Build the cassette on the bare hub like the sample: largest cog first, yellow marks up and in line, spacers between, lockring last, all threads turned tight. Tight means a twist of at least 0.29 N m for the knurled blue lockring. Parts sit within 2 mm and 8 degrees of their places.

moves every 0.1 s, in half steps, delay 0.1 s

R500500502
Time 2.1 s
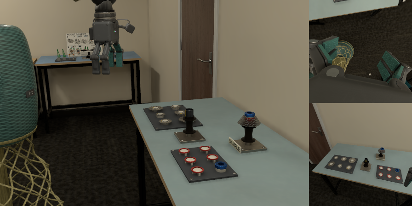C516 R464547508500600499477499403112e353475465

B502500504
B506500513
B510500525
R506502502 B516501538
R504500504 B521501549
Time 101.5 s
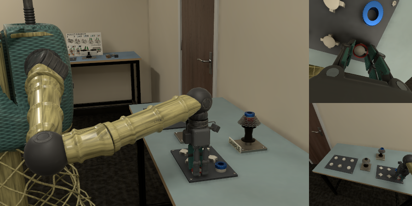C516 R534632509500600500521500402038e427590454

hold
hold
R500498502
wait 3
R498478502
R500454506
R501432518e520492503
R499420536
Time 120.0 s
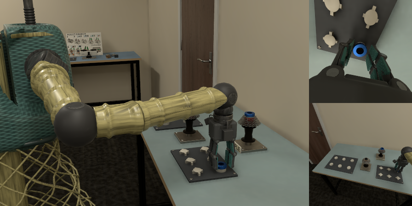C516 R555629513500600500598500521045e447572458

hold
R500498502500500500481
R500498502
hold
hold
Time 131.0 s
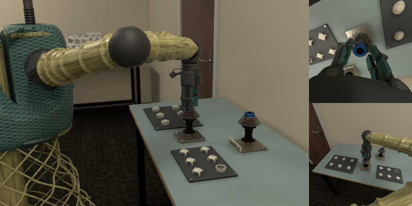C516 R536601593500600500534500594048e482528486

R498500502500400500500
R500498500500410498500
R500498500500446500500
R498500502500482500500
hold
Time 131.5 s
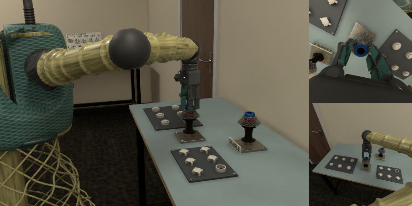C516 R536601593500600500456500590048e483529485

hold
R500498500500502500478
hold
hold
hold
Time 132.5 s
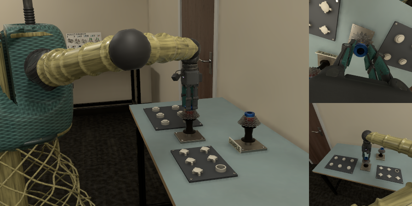C516 R536601593500600500486500599035e482529485

R500500502500600500500e500496502
R500500502500600502500
R500500502500600502500
R500500504500602500500e500494502
R500500504500602500500
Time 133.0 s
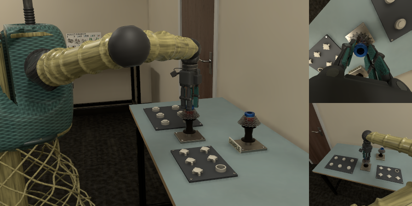C516 R536601592500600500573500569035e482527486

R500500504500600500500
R500500504500600500500e500494502
R500500504500602502500
R502500504500602502500
R502500504500600500500e500494502
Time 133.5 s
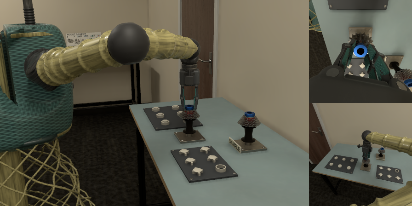C516 R536601592500600500598500480035e482525486

R502500504500600500500
R502500502500602500500
R502500502500602500500e498490502
R502500502500602500500
R502500502500600500500e498492500
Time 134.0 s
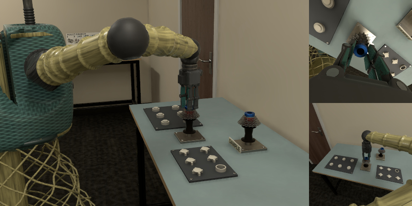C516 R536601592500600499541500409035e482523487

R502500502500600500500
R502500502500600500500
R502500502500592500500e498490502
R502500502500556500500
hold
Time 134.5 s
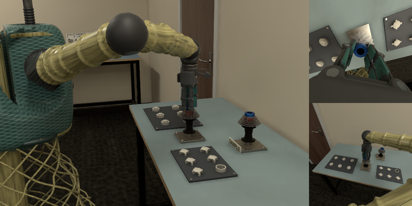C516 R536601592500600500452500412035e481519488

hold
R500500502
hold
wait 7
R500500502500500500513
hold
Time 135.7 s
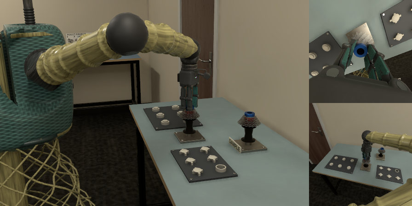C516 R536601592500600500445500417035e481519488

hold
hold
R498498500500486500500
R500500500500448500500
R500500500500416498500e502512498
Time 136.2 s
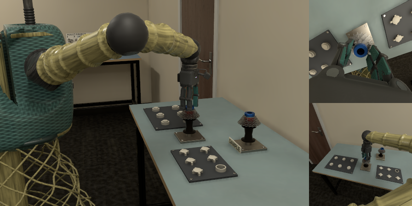C516 R536601592500600500453500412048e481519488

R500500502500402498500
R500500502500400500500e502514494
R500500502500400500500
R500500502500400498500
R500498500500400498500e500512496
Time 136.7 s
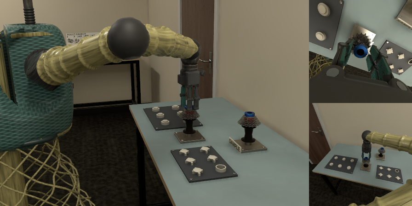C516 R536602593500600500542500409048e482522487

R498498500500400500500
R498500500500398500500
R500498502500400498500e502512498
R500498502500400498500
R500500502500400500500
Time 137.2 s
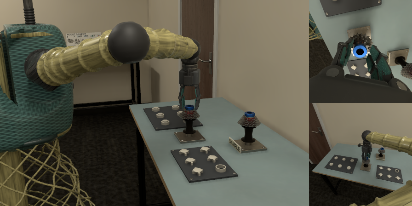C516 R536601593500600500598500482048e482525486

R500500502500400500500e502510498
R498500502500400500500
R498500500500400498500
R500498500500398498500
R500498500500400500500e502510498
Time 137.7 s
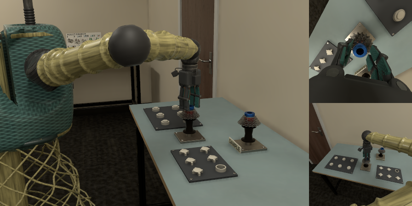C516 R536602593500600500572500569048e482527486

R500500502500400500500
R500500502500400500500
R498498502500400498500e500510496
R498498502500400498500
R500500500500412500500
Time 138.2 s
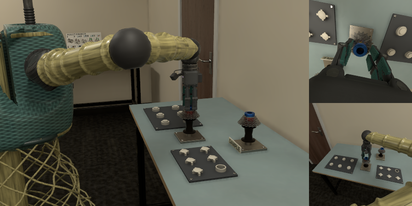C516 R536601593501600500485500599048e483529486

R500500500500450500500
hold
hold
hold
R500498502500500500478
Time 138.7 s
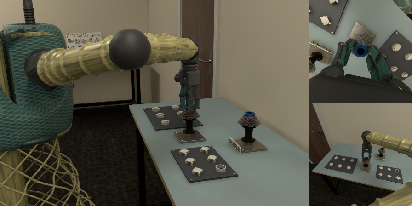C516 R536602593500600500455501589048e483530485

hold
hold
hold
R500500500500512500500
R500500500500550500500
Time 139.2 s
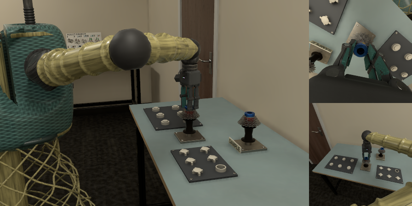C516 R536601593500600500456500590036e483530485

R500500502500586500500e500500500
R500500502500600500500
R500498502500602502500
R500498502500600502500
R500498502500600500500e498496500
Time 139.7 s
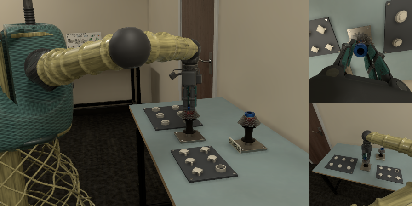C516 R536601592500600500535500594035e482528486

R500498502500600500500
R500498504500600500500
R500498504500602500500e500494502
R500498504500600500500
R500498504500602500500
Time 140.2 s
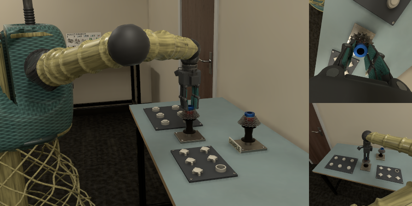C516 R536602592500600500597500526035e482527486

R500498504500602500500e500490504
R500498504500600502500
R500498504500600500500e500494502
R502498504500600500500
R502498504500602500500
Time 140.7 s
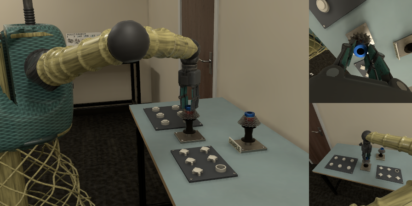C516 R536602592500600499577500436035e482524487

R502498502500600500500e498492500
R500498502500602500500
R500498502500602500500
R500498502500602500500e498490502
R500498502500600500500
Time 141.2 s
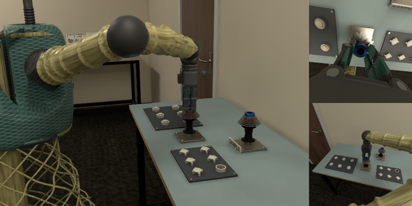C516 R536602592500600500493500400035e481521488

R500498502500588500500
R500498502500550500500e500496502
R500498502500516500500
hold
hold
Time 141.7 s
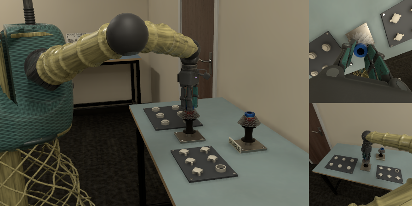C516 R536602592500600500445500416035e481520488

R500498502500500500513
hold
hold
hold
R498500500500488500500
R500500500500450500500
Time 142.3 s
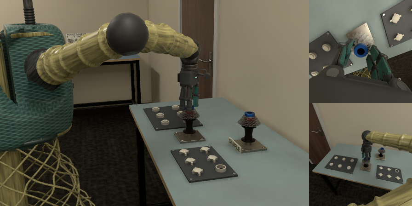C516 R536601593500600500445500416048e481519488

R500500500500414498500e500512496
R500498502500402498500
R498498502500400500500e502514496
R500500502500400500500
R500500500500400498500
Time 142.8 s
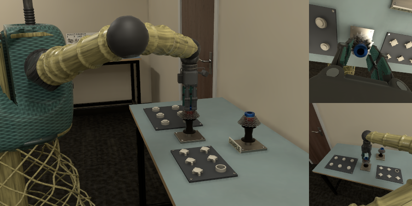C516 R536601593500600500515500401048e481522487

R500498500500398498500e502512498
R498500502500400500500
R500500502500400500500
R500498502500398498500e502512498
R500498500500400498500
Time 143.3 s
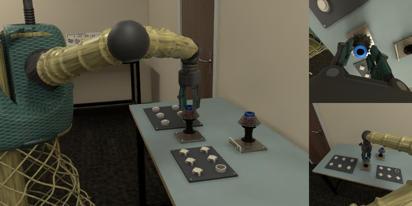C516 R536602593500600500589500455048e482524487

R498500500500400500500
R500500502500400500500e502510498
R500500502500400500500
R500500500500400498500
R498498500500400498500e500512496
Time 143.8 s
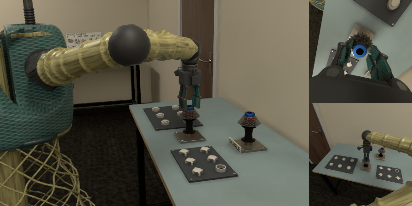C516 R536602593500600500588500547048e482527486

R498498502500400500500
R500500502500400500500
R502500502500400498500
R500500500500400498500e500510498
R498498500500400500500
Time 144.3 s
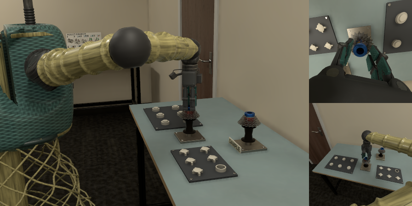C516 R536602593500600500513500599048e483528486

R498500502500412500500
R500498502500450500500
hold
R500498502500498500500
hold
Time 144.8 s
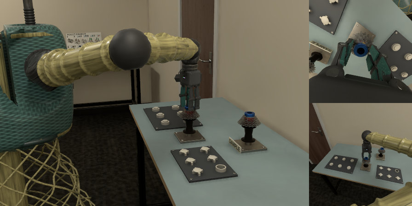C516 R536601593500600500455500589048e483530486

hold
R498500500500500500477
hold
hold
hold
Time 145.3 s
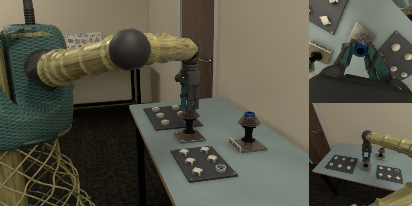C516 R536602593500600500455500589036e483530485

R500498502500514500500
R500498502500552500500e500502498
R500498502500586500500
R500498502500598500500
R500498502500600500500e498494500
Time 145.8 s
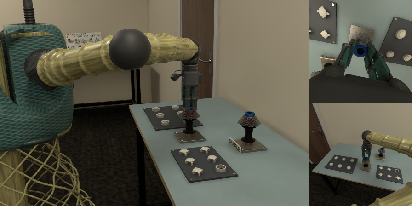C516 R536602593500600500498500600035e483529485

R498498502500602500500
R498498502500602500500
R500498504500600502500e502494504
R500498504500602502500
R500498504500602500500
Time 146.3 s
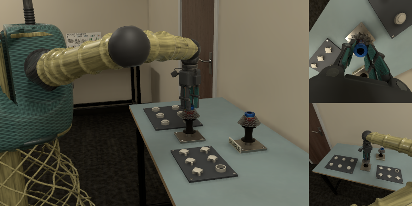C516 R536602592500600500580500560035e482528486

R500498504500600500500e500494502
R500500504500600500500
R500500504500600500500
R500500504500602500500e500490504
R500500504500602500500
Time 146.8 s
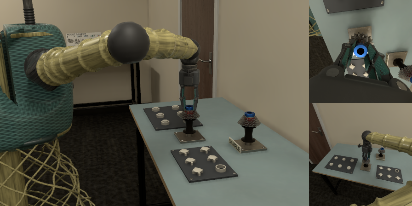C516 R536602592500600499595499470035e482525486

R500500504502600500500e500494504
R500500504502600500500
R500500502500600502500e500492502
R500500502500602502500
R500500502500602500500e498492502
